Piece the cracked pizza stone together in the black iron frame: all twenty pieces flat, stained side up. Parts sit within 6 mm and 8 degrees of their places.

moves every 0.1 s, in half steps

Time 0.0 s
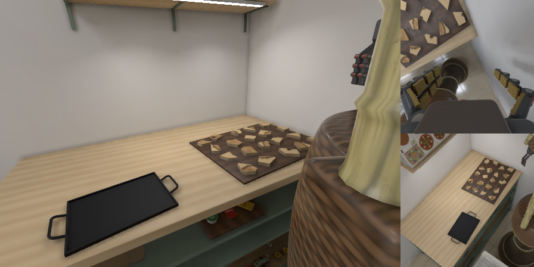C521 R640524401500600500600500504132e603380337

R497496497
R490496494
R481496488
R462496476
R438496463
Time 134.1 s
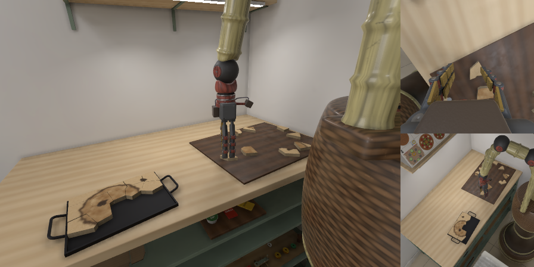C521 R524578414500600500489500599072e544411383

R593498563502506500500
R583498557501508498500
R571498549501508498500
R559500544501506498500
R547504534501504498500
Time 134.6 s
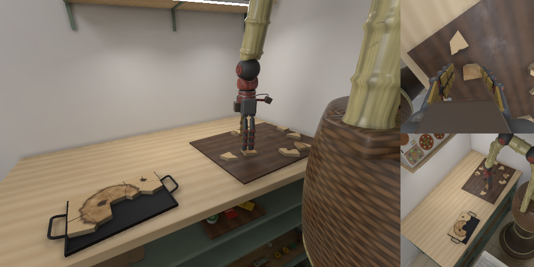C521 R543579428500600500495500600072e559411393

R537508526
R524512517500502500500
R512512506
R504506501
hold
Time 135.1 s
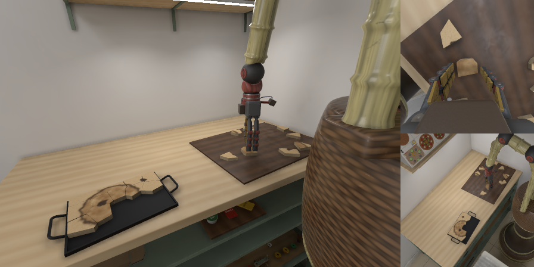C521 R548582431500600500496500600072e562414397

R501496498502500500500
hold
hold
R500506500
R500514500
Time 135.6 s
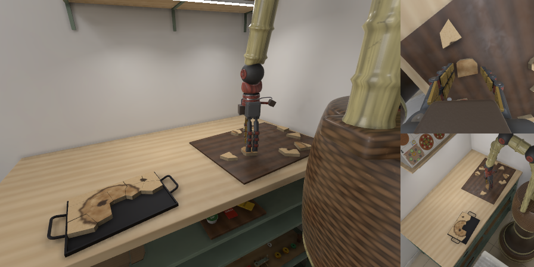C521 R547583431500600501496499600072e562415397

R501518498
R501518498502500500482
R501510498
R501502498
hold
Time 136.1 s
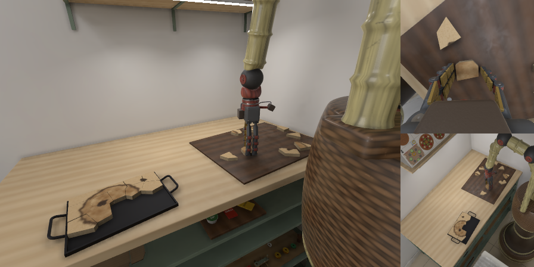C521 R547587431501600501496499600071e560418399

hold
hold
hold
hold
hold
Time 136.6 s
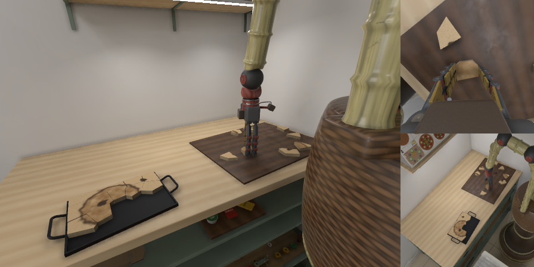C521 R547587431500600501496499600061e560418399

R502486500500500500493
R499474496500502500504
R482460486500504500500
R462456468500508500500
R435466449500516500500
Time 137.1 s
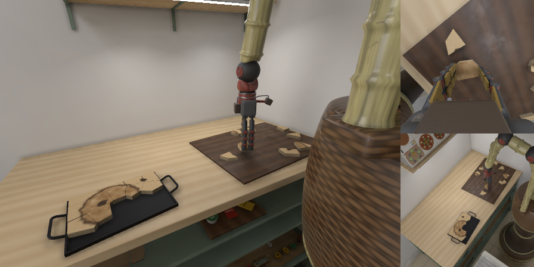C521 R541579427501600502502498600061e558412394

R415482436498522500500
R404492430499526502500
R404494430499526502500
R406496430499526502500
R405496428499526502500
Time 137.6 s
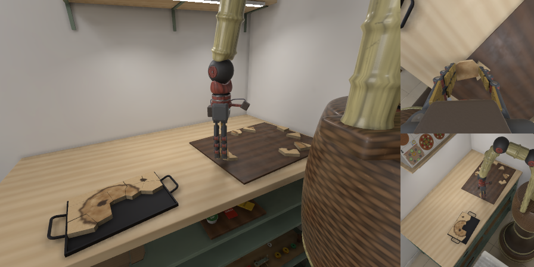C521 R515578408501600501525498597061e542411380

R405496426499526502500
R405498428499526502500
R403498428499526502500
R403496428499526502500
R404496430499526502500
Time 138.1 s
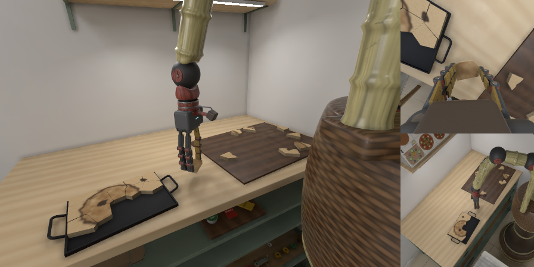C521 R491578391501600502546498589061e526413365

R405498428499526502500
R403496428499526502500
R403496428499526502500
R406496432499526502500
R413498436499526502500
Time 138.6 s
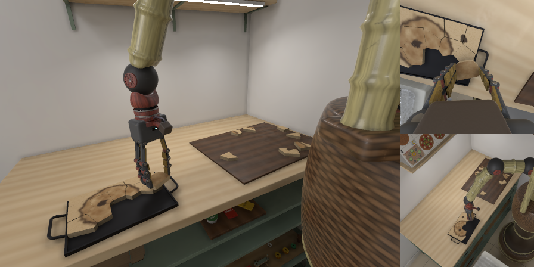C521 R464578372501600501566499575061e513418351

R421498442499526502500
R430500448499526502500
R442502456499526502500
R453506464499524502500
R465510471499520502500
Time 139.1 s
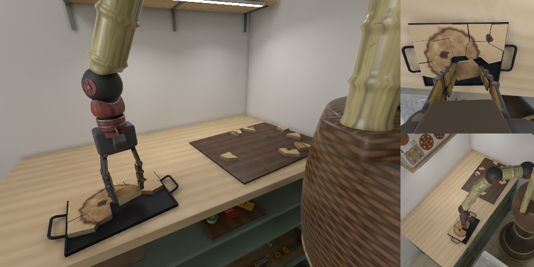C521 R445580359500600500584500555061e505424342

R477514479500514502500
R489512488
R499508496
R502502500
hold
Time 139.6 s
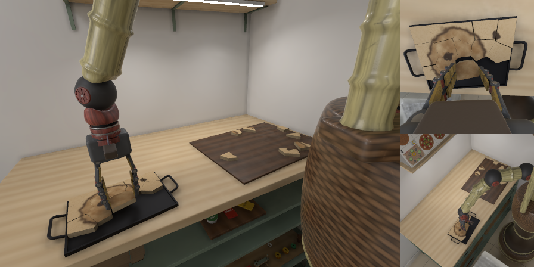C521 R443583357499600501586500551061e503428341

hold
hold
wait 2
R501500498
R501504498500498498500
R501506498
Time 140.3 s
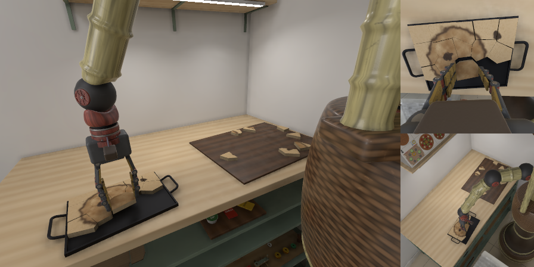C521 R442584357500600500585499552061e502429341

R500506498
R499504502
R493502506
R495502505
R500502500
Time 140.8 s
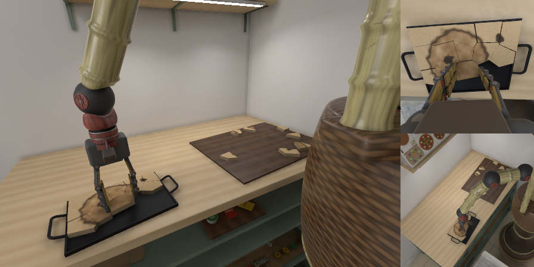C521 R441586358501600500585499552061e501432342

R503498497500500502500
hold
R501498498
hold
R502498500500500500510
R502498500500500500506
hold
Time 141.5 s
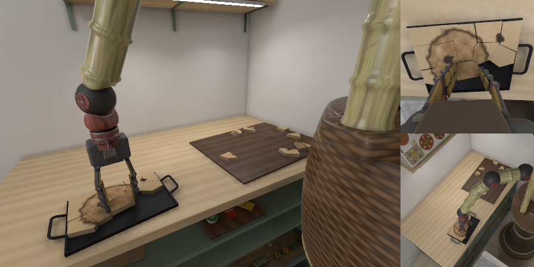C521 R441586358500600500585500552061e501432342

hold
hold
hold
R501494498
R501484498
R504472501
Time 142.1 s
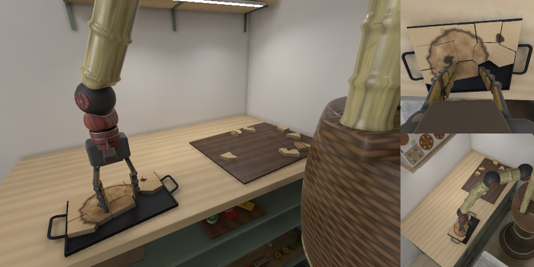C521 R441586358500600500585500552067e502431342

R521462522
R541462546500498500503
R561472570
R574482589500498498500
R578490597500496498500
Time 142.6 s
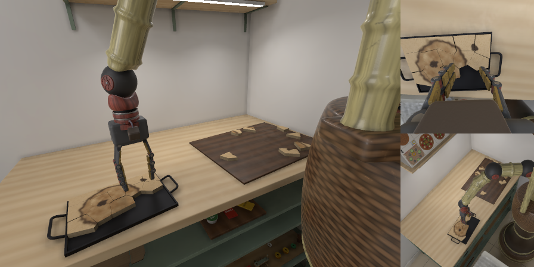C521 R453578372500600500585500553067e509422351

R580496596
R582498596502496500500
R580496596
R580496596502496500500
R582496598
